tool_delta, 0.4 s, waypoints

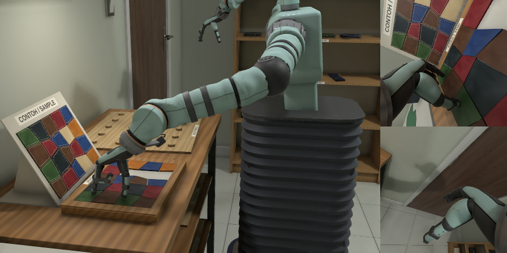R 86 211 1930, 0 100 0, -81 0 58, 81, tips 13 -10 103, 18 89 104, 3 90 105. L -190 448 910, -8 94 -32, 97 0 -23, 42, tips 13 -2 104, 13 -76 106, 5 -37 62. Base. Camera 486, 0 30 95, 100 0 0

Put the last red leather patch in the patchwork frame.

R500500500500500500500 L502500499500500500499t500500500i500500500m500500500 B500499500
